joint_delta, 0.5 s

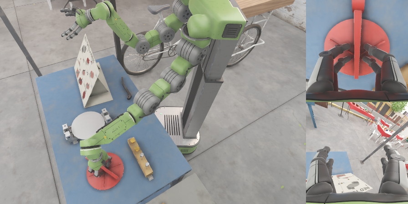R joints -20 40 17 90 130 97 -137, 754 -46 1227, 93 -3 -35, 15 -88 46, 126, tips 18 -74 147, 18 74 147, -18 74 147, -18 -74 147. L joints 43 43 26 22 35 -109 50, 511 604 825, 0 0 -100, -52 -85 0, 31, tips 18 23 147, 18 -23 147, -18 -23 147, -18 23 147. Torso joints 680. Base. Camera 287 907 1768, -3 -61 -79, -100 0 4

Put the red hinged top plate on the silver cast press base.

Rt500500500i500500500m500500500r500500500 L500503497499499503499485t500491500i500508500m500508500r500492500 B500500500
